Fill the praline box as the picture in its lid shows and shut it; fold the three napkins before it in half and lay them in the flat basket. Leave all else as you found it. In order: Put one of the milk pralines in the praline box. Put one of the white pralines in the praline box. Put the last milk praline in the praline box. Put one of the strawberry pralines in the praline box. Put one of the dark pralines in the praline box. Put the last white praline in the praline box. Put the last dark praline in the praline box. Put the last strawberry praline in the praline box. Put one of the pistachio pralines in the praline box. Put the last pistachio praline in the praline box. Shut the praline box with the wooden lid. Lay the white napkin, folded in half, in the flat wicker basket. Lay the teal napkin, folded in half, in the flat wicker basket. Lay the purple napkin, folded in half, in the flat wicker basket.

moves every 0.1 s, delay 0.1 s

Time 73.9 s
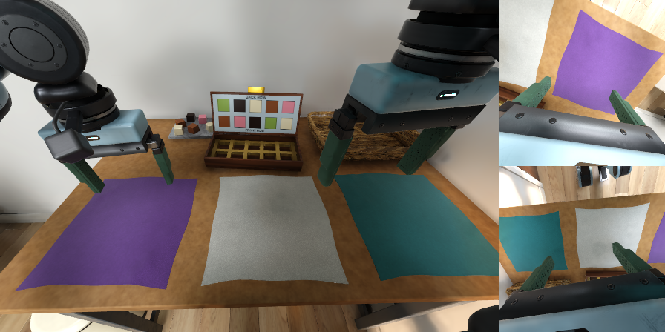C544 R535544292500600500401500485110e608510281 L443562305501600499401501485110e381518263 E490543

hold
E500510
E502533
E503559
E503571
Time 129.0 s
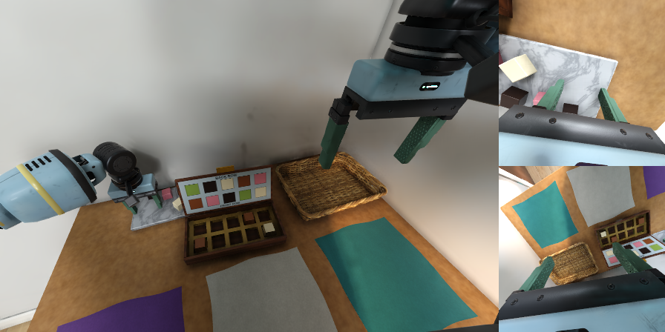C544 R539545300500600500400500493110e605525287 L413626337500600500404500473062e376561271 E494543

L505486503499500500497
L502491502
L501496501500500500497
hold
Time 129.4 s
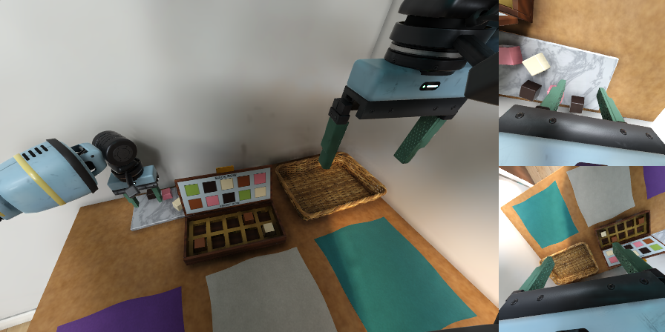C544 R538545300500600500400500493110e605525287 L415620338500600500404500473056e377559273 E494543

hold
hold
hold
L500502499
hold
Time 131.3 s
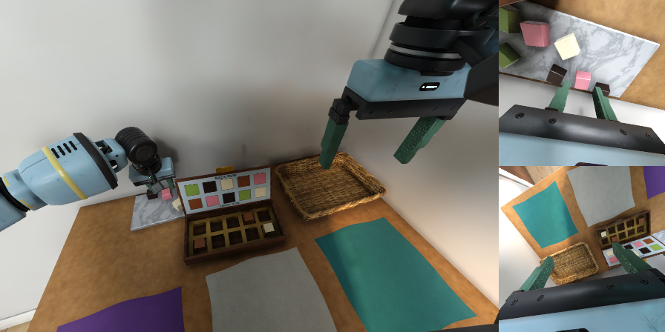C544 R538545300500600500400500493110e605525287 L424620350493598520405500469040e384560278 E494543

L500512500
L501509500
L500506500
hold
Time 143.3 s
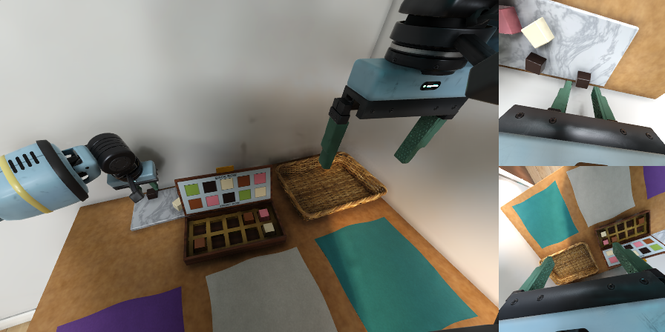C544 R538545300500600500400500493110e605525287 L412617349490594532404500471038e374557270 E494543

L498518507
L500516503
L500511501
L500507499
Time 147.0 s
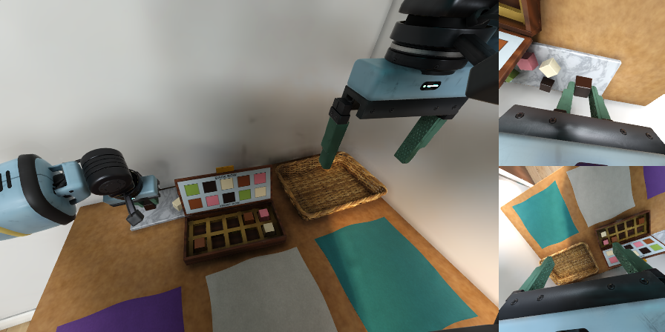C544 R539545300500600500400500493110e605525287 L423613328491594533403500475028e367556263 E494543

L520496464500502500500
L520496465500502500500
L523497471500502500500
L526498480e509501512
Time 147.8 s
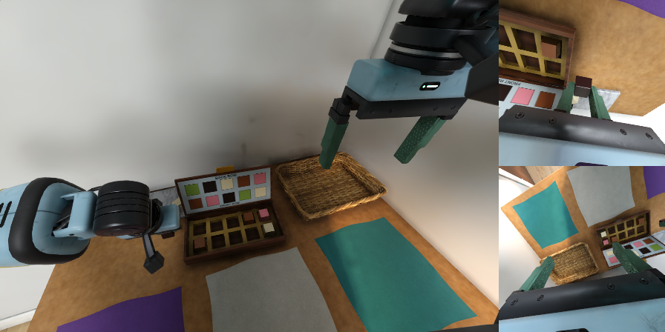C544 R538545300500600500400500493110e605525287 L446611310493594533402499480028e378559274 E494543

L539501514
L538501514e534502524
L535504514e532501520
L528508513
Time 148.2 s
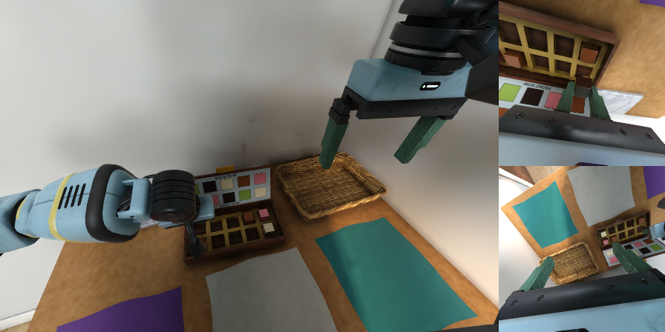C544 R539545300501600500400500493110e605524287 L463612316493594533402499480028e394561284 E494543

L518514510
L508518507
L503514505
L501509503
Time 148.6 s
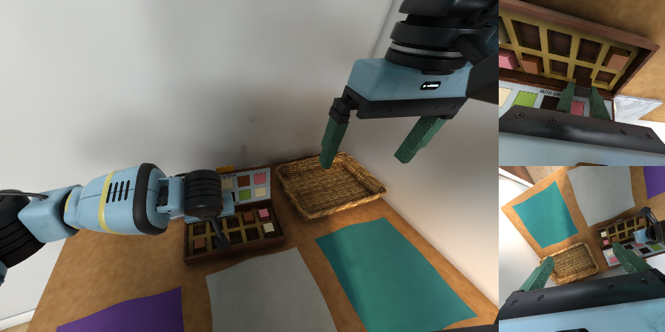C544 R538545300500600500400500493110e605525287 L470618320492594533402499480028e400564286 E494543

L501504501
L500501500
hold
hold
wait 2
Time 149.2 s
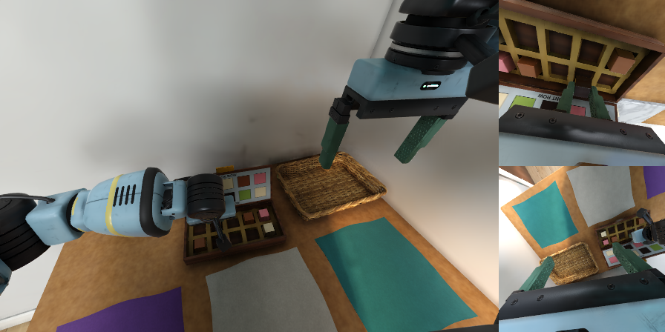C544 R538545300500600500400500493110e605525287 L470620321493594533402499480028e400565286 E494543

hold
L500499500
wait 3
L500501500
L500503500
L500504499
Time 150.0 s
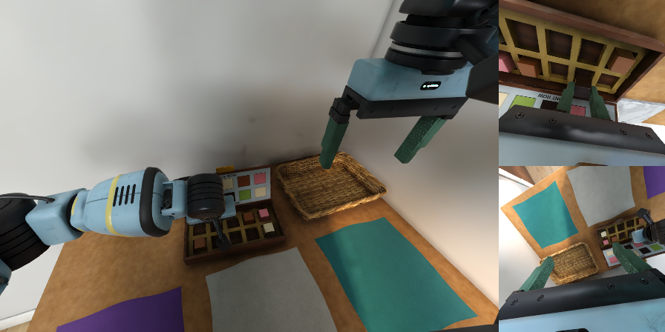C544 R538545300500600500400500493110e605525287 L470620321493594533402499480028e400565286 E494543

L501505499
L501506499
L500506499
L500505500
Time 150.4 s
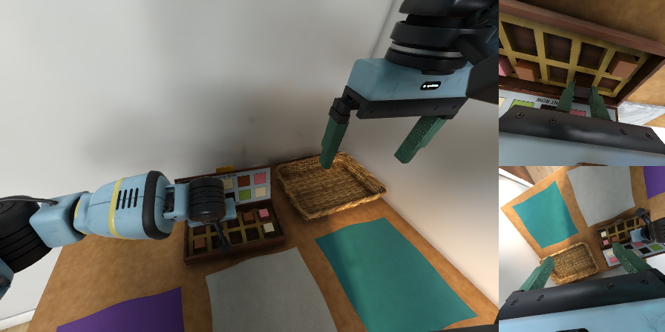C544 R538545300500600500400500493110e605525287 L470623320493594533402499480028e400567285 E494543

L500505500
L500505500
L500504500
L500503500
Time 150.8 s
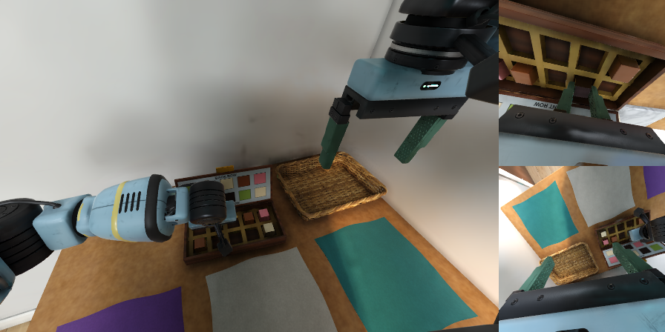C544 R538545300500600500400500493110e605525287 L470625320493594533402499480028e400568285 E494543

L500503500
L500503500
L500502500
L500500500
hold
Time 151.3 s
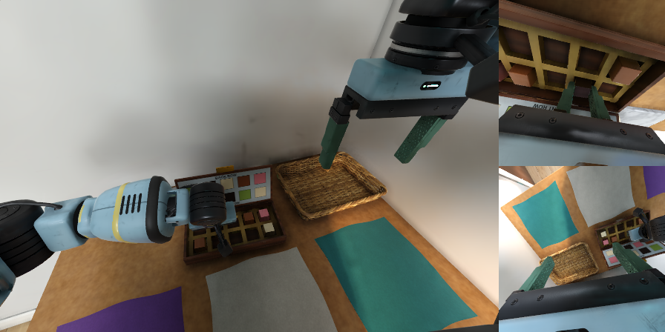C544 R538545300500600500400500493110e605525287 L470626320493594533402500480028e400568285 E494543

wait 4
L500500500500500500510
hold
hold
hold
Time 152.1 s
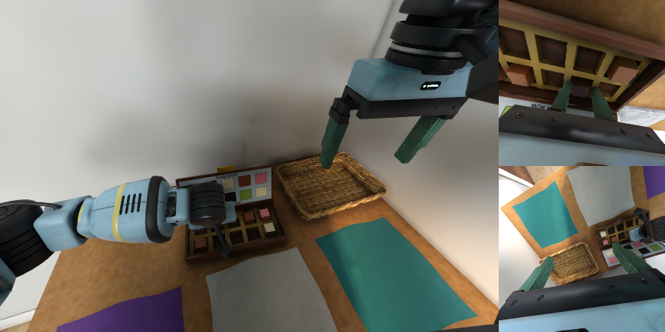C544 R539545300500600500400500493110e605525287 L470625320493594533402499480037e400568285 E494543

L501500500
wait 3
R499502502499502501500 L500496500
R497505505498505501492e502497498 L500491499
R495509510497509502500e502495497 L499485499
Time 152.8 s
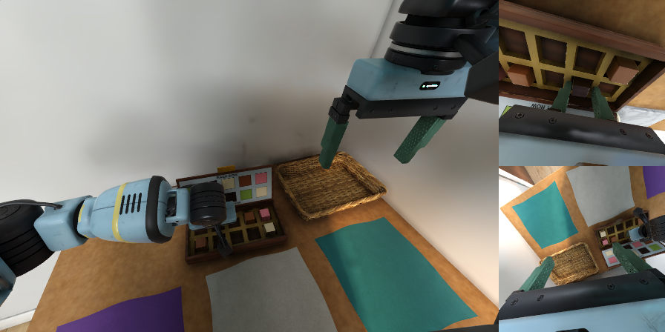C544 R538545300500600499400499495109e605524287 L470624320493594533402499480038e400567285 E494543

R493511514497512503493e502495497 L498480498
R492513516496514504500e501496498 L492480496499501500500
R491513517496515504493e501498499 L486484494498502499500
R491514518495515504500e499501501 L478491491497502499500
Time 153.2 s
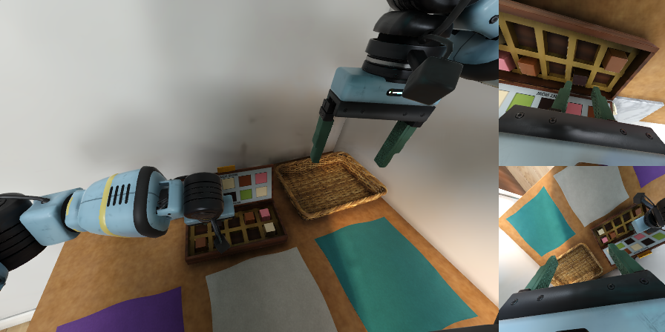C544 R535551307494600494401495514089e606523286 L468616319493594533402500481038e396563284 E494543

R491514518495515504493 L472496490496503499500
R491514518496515504500 L469498490495503499500
R491514518496515504493 L469498489495503500500
R490514517495515504500 L469498488496504500500
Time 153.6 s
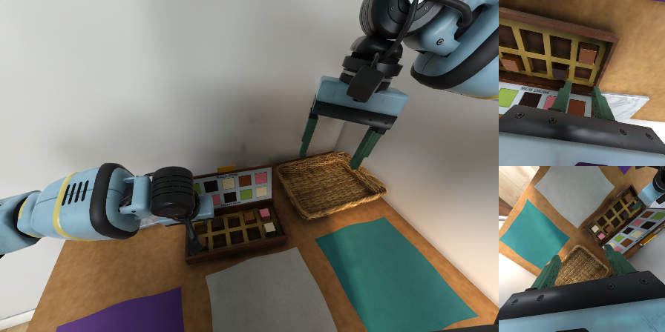C544 R532556314487599490406492534081e605524287 L457614315496596528401500485038e386562279 E494543

R491514517495515504494 L469499488496504499500e473492478
R491514518496515504500 L468499489495503499500
R491514518496515504493 L470498491495503499503
R491514518495515504500 L473499495495505500500
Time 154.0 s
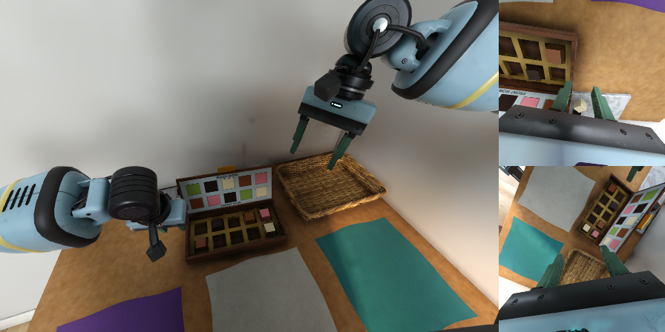C544 R528563323477596487419489558062e602530290 L442613310498598521400500491038e371558267 E494543

R491513518496515505493 L477500500495509501500
R491514518496515504500 L481500506495512501500
R491514518495515504493 L484500511495514501500
R490514519495515504500 L486500514495515501500
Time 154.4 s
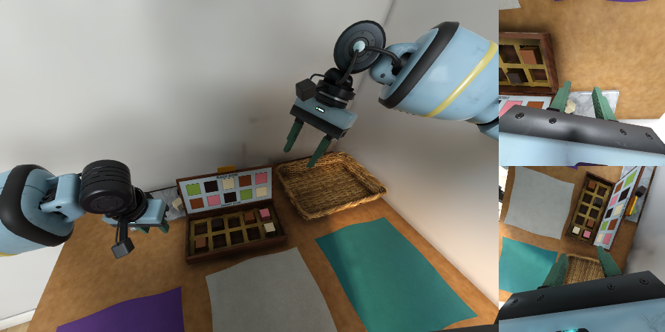C544 R524570331468594486436489576048e600534292 L432613311500599513400499506041e367557263 E494543

R491514519496515504495 L487500515496516501500
R490516517496514504500 L487500515496516501500
R489516517496514504496e495507503 L487500514495516501500
R489518517496514504500e492507505 L487501513495515501500
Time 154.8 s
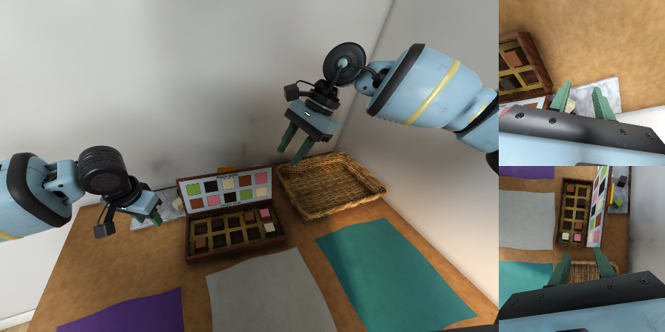C544 R520576339459591488455492589038e597538294 L426613318501600506405499530041e368556265 E494543

R488518516496513504497 L488501512496514501500
R488519515496512503500 L491500509497511501500
R490517514497511503500 L494501506498507501500
R492512510498508502500 L497500503
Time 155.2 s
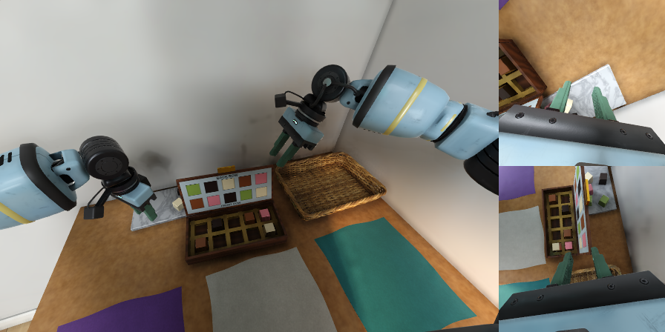C544 R515585346453588491474495596035e594543296 L422614323501600501412500547041e370555266 E494543

R495507506499505501500
R498503503499503501500 L500499500500500500500
L500500500
hold
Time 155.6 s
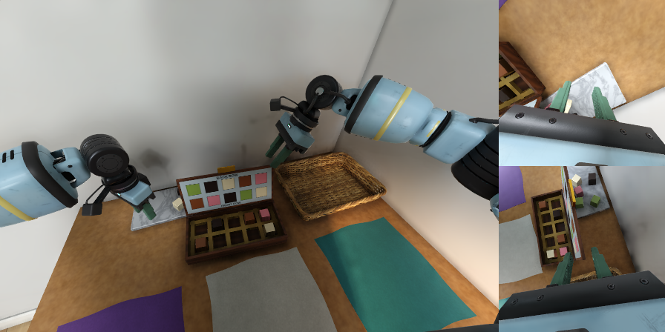C544 R513588349450586493481497598035e593544297 L421614323500600500413500549041e370555267 E494543

hold
R500501500500500500497
R501504500
R502508501500500500497
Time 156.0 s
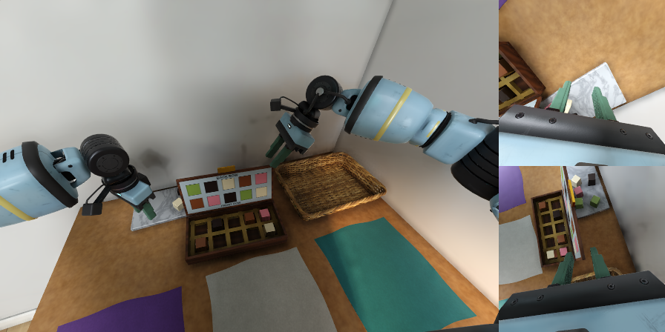C544 R513589349450586493481497598032e593544297 L421614323500600500413500549041e370555267 E494543

R501510501500500500493
R499511500
R496510499
R494509499
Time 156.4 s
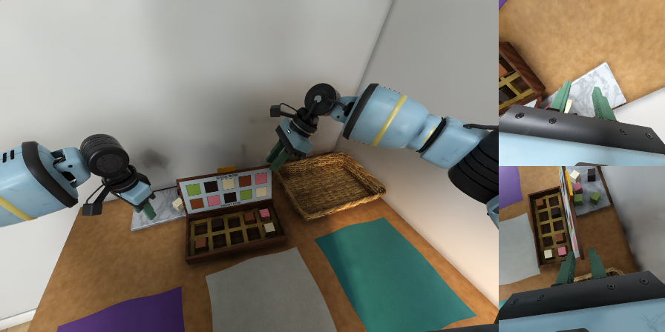C544 R513593349450586493481497598025e593546297 L421614323500600500413500549041e370555267 E494543

R494508499501500500497
R496506499
R498504500
hold
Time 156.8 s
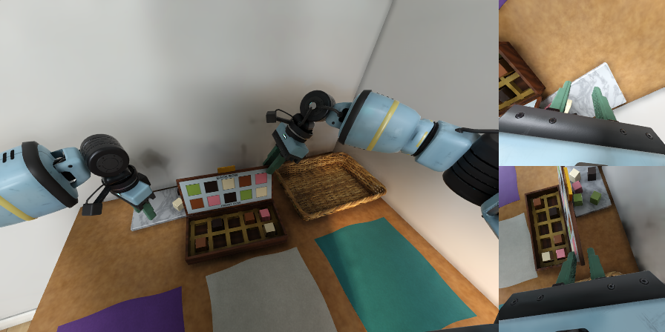C544 R511596349450586494481496598022e592548297 L421614323500600500413500549041e370555267 E494543

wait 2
R500500499
R501500498
R501499498501500500500
R501499497502500500500
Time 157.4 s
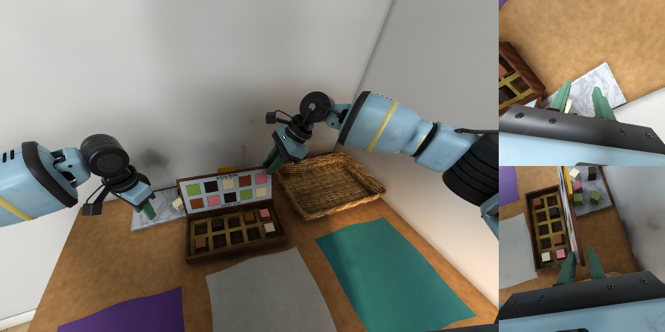C544 R511596348450586494481496598022e592548297 L421614323500600500413500549041e370555267 E494543

R501499495502500501500
R501499495503500501500
R502498495503500501500
R501498495503500500500
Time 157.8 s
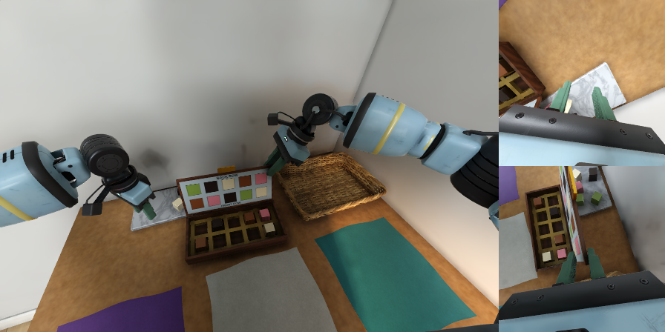C544 R512595346449586497481492598023e596548295 L421614323500600500413500549041e370555267 E494543

R501499495502500500500
R501500495502500501500
R502500495503500501500
R502499495503500500500
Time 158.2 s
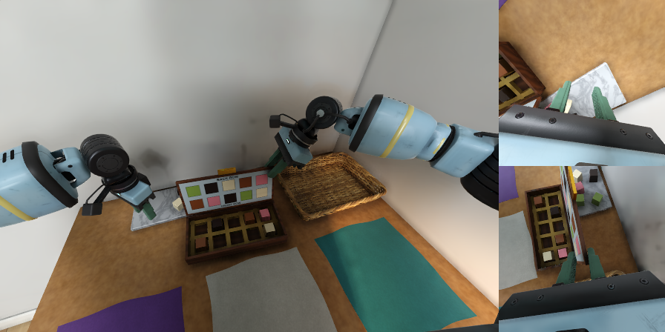C544 R512595344449586501481488597023e599548293 L421614323500600500413500549041e370555267 E494543

R501499496502500500500
R501500495502500501500
R501500495503500501500
R502500495503500501500
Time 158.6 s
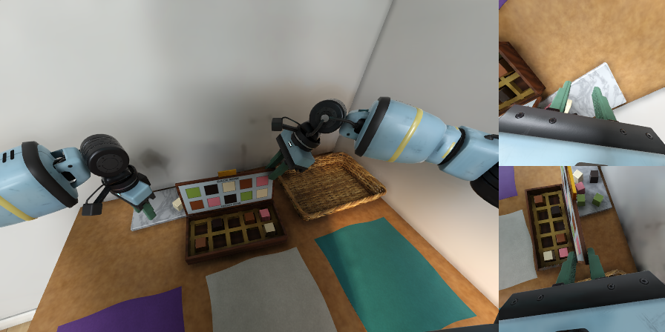C544 R513595342448585504481484597023e602548292 L421614323500600500413500549041e370555267 E494543

R501500495503500500500e506496497
R501500495502500500500 Le499498500
R501499495502500501500
R501499495503500501500
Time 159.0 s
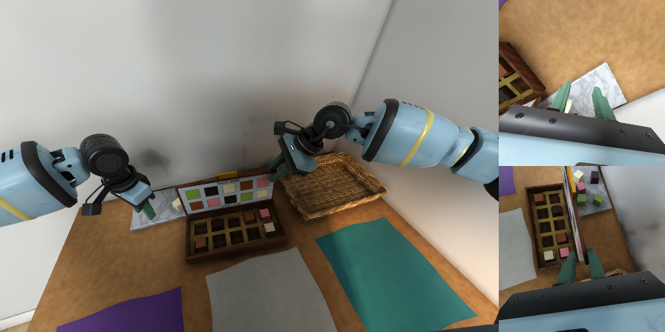C544 R513594339448585508481480596023e604546290 L421613323501600500413500549041e370554267 E494543

R501501495503500501500
R502501495503500500500
R502501495502500500500
R501500495502500501500
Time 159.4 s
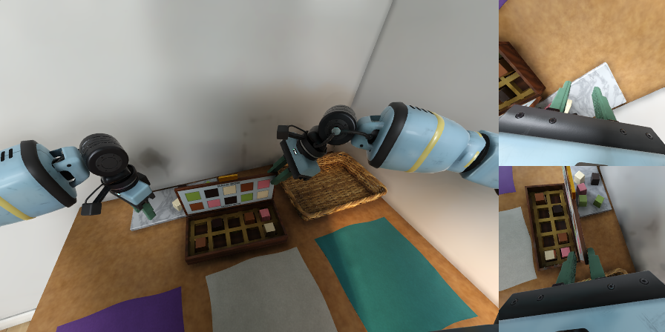C544 R514594337447584512481475595023e607546288 L421613323500600500413500549041e370554267 E494543

R501501495503500501500
R501501495503500501500
R501501496502500500500
R501501496502500500500
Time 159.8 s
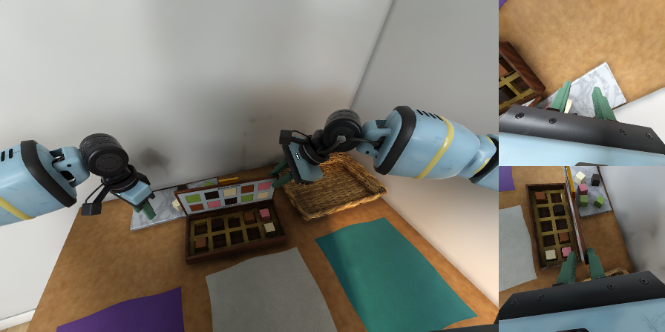C544 R514595335446583515482471594023e609547287 L421613323500600500413500549041e370554267 E494543

R501500496503500501500
R501501495503500501500
R501501495503500501500
R501501495
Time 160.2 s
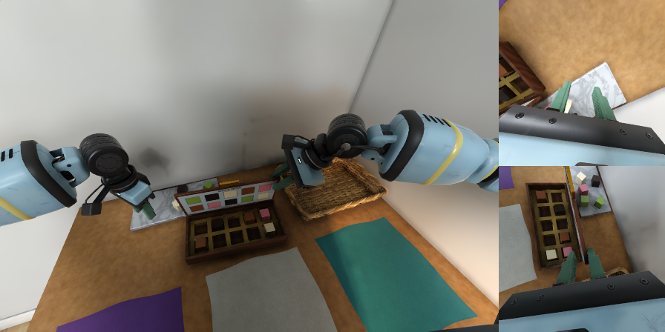C544 R514595333445582519482467593023e611547285 L421613323500600500413500549041e370554267 E494543

R502502495502500500500
R501502495503500500500
R501502496503500501500
R501502495503500501500
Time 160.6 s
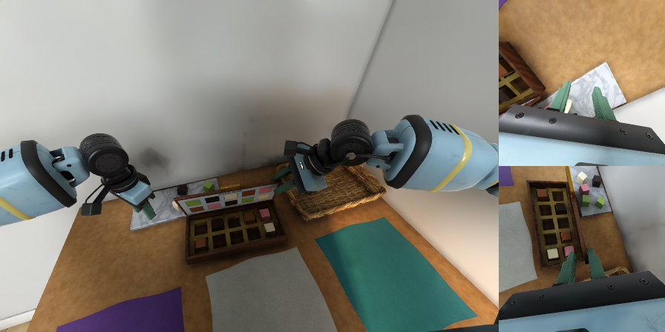C544 R515595331445580522482463591023e613548283 L421613323500600500413500549041e370554267 E494543

R501502495
R501501495502500501500
R501502496503500501500
R501502497
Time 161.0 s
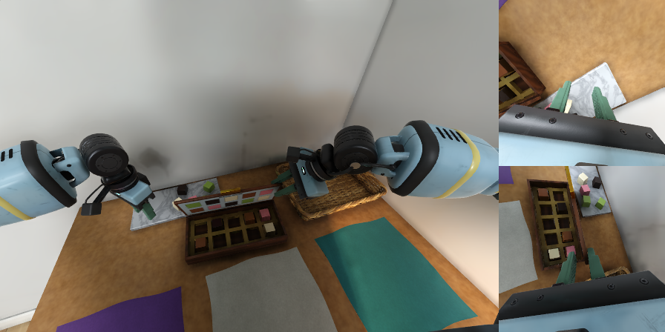C544 R515596329444579525483459590022e615548281 L421613323500600500413500549041e370554267 E494543

R501501498501500500500
hold
hold
hold
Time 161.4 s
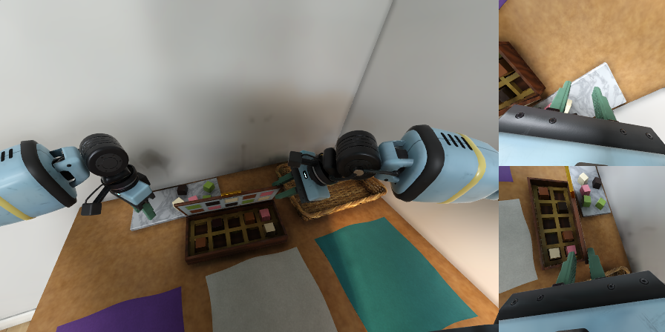C544 R515597328444578526483458589022e615549281 L421613323500600500413500549041e370554267 E494543

L501500501502500499500
L503500503504501497500
L505501505507502495500
L507501507511502493500
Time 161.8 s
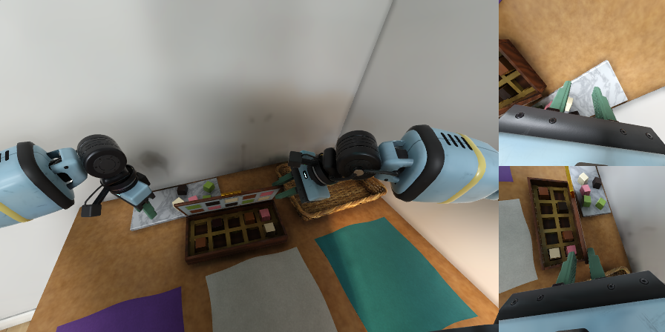C544 R515597328444578526482458589022e615549281 L423614324505600506413501550041e369555265 E494543

L508501509513503492500
L509501509513503492500
L509501510513503492500
L509500510514503491500
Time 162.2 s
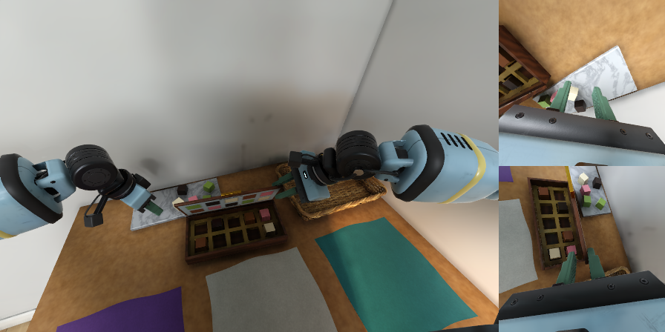C544 R515597328444578526482458589022e615549281 L427614328518595525416502554041e365558259 E494543

L509499509514503491500
L509500508514503492500
L509500509513503492500
L509499509513503491500
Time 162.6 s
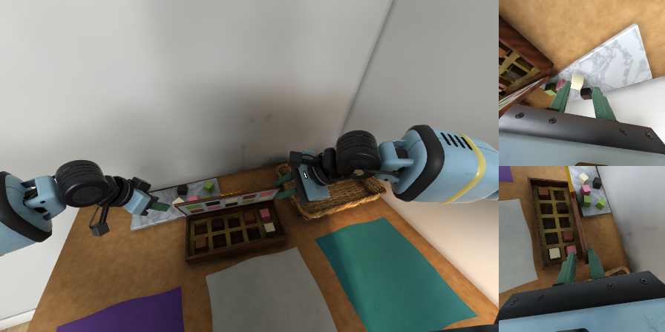C544 R515597328444578526482458589022e615549281 L430614331530586540418501558041e362560255 E494543

L510500509514503491500e495504489
L509501508513503493500
L510505510508502495500
L511510512
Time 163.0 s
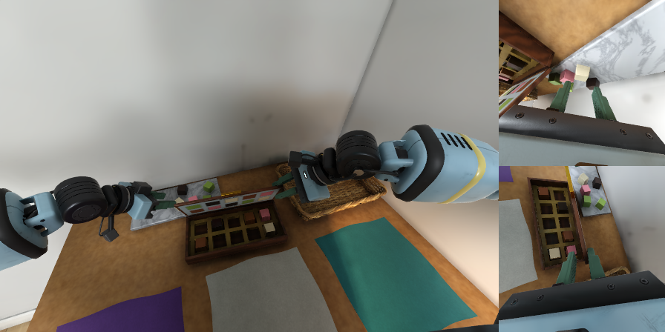C544 R515597328444578526482458589022e615549281 L435614335542573554421500561041e360562251 E494543

L510514511
L506515509501500500500
L503514505
L501514501500500500500
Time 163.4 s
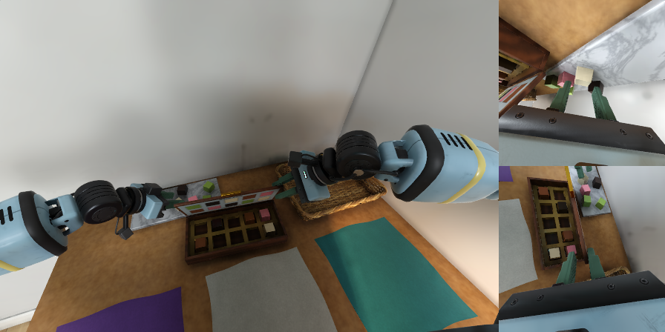C544 R515597328444578526482458589022e615549281 L438620340543571555421500562041e364566254 E494543

L500510500
L500506500
hold
hold
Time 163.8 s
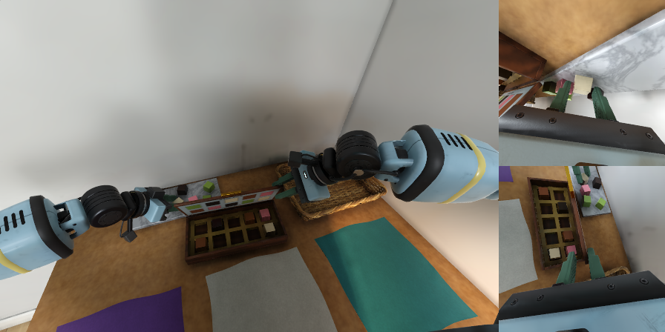C544 R515597328444578526482458589022e615549281 L438624340543572555421500562041e365569254 E494543

hold
L500500500500500500497
L500500500500500500496
hold
L500500500500500500497
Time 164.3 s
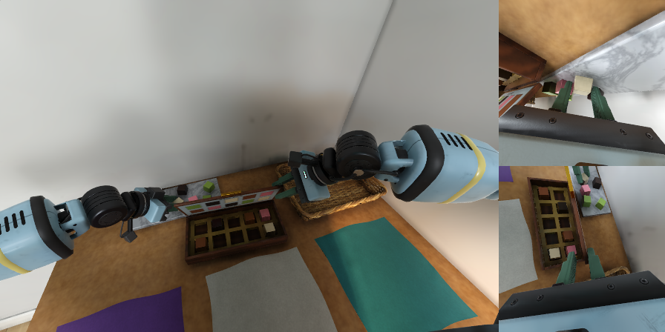C544 R515597328444578526482458589022e615549281 L438624340543572555421500562037e365569254 E494543

hold
L500500500500500500497
hold
L500500500500500500497
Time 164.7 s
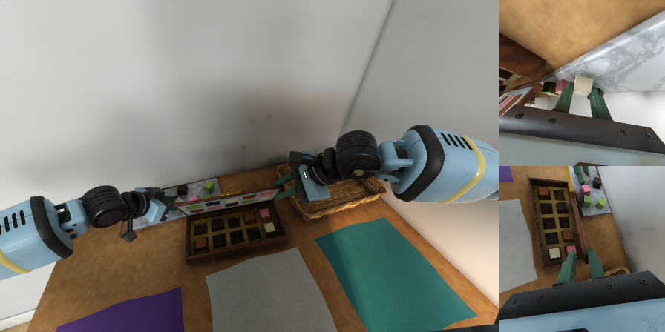C544 R515597328444578526482458589022e615549281 L439624340543572555421500562031e365569254 E494543

hold
hold
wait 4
L499497499
L499493499
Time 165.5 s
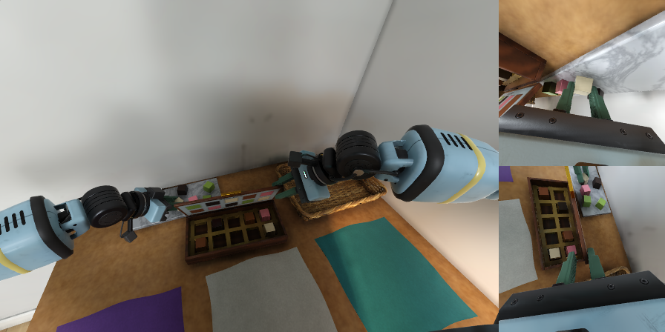C544 R515597328444578526482458589022e615549281 L438623339543572555421500562028e365568254 E494543

L498486498
L497482496500499500500
L489483489500495500500
L481487480500490500500
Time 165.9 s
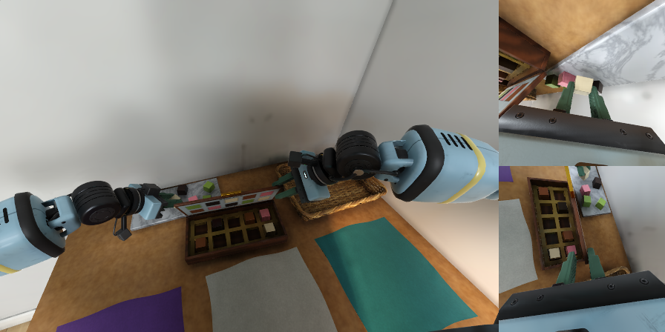C544 R515597328444578526482458589022e615549281 L436616337541572556419500559028e362566251 E494543

L476491474500487500500
L475493472500485500500
L483496473500484500500
L494498475500484500500
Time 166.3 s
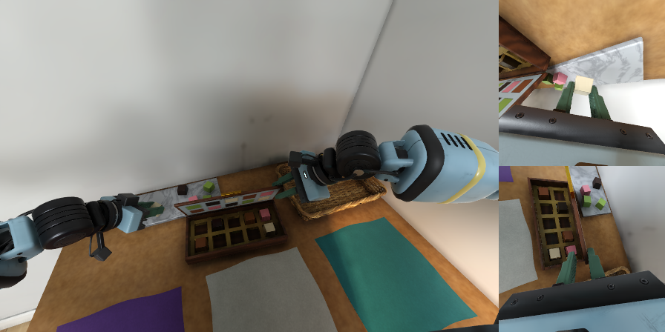C544 R515597328444578526482458589022e615549281 L426613325528572564408500540028e356563239 E494543

L503499476500484500500
L507500477500483500500e503507503
L508500478500483499500
L508499478500484500500
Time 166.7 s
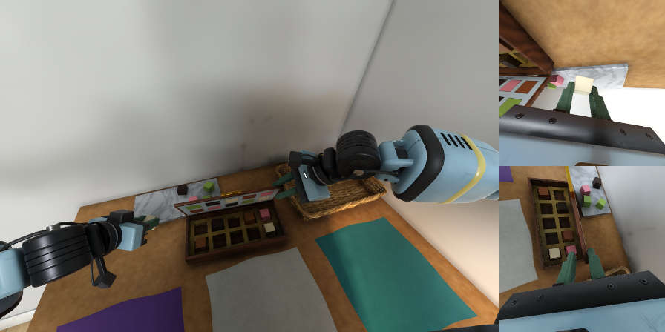C544 R515597328444578526482458589022e615549281 L428613315511572569401500516028e356566239 E494543

L509500477500484500500
L511500479500484500500
L519500487500486500500
L530501496500489500500
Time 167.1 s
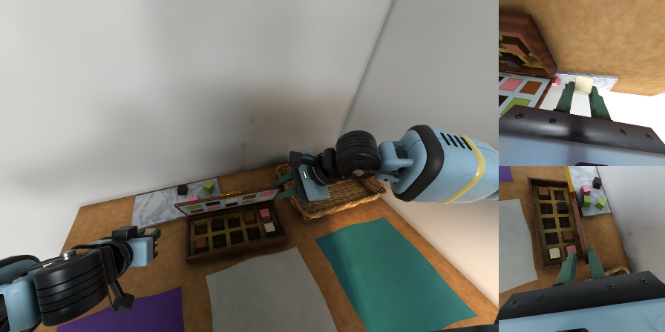C544 R515597328444578526482458589022e615549281 L434613306495572569400500493028e363576246 E494543

L537502501500491500500e541530541
L540502505500492500500e546526541
L541501509500494500500e547521536
L541501511e545515531
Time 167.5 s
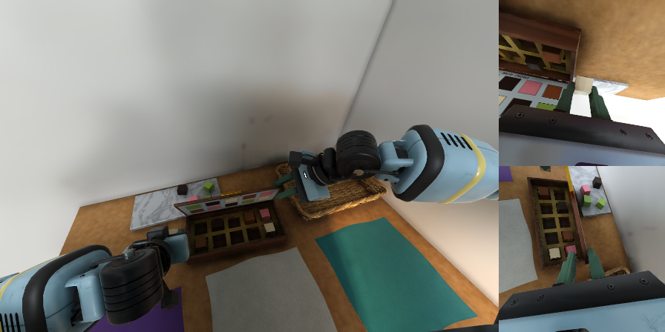C544 R515597328444578526482458589022e615549281 L451614308487572569402500481028e383588263 E494543

L541500512e542511527
L541500513e542508524
L540499514e541504520
L540499514e540503518
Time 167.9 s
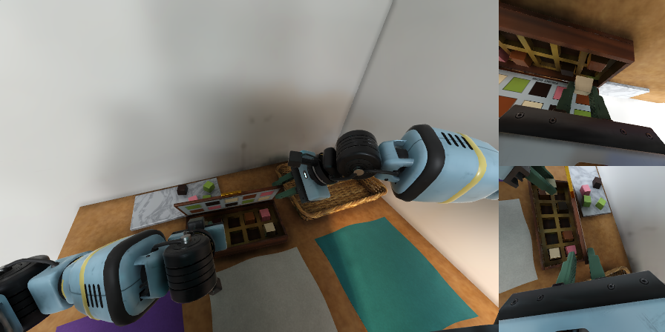C544 R515596328444578526482458589022e615548281 L469614314486572569402500480028e402591273 E494543

L538500514e538501515
L533501514e532499512
L520502516
L507505516
